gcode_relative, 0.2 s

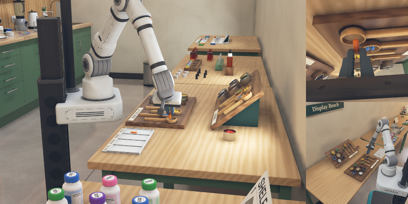R 353 -294 64, 24 65 -72, -94 35 0, 9. Base. Camera 58 -1883 541, 13 96 -26, 99 -14 -1

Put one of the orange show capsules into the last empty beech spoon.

G91 G1 X-0.7 Y-0.8 Z-5.8 A0.5 B-0.1 C0.1 S8.7
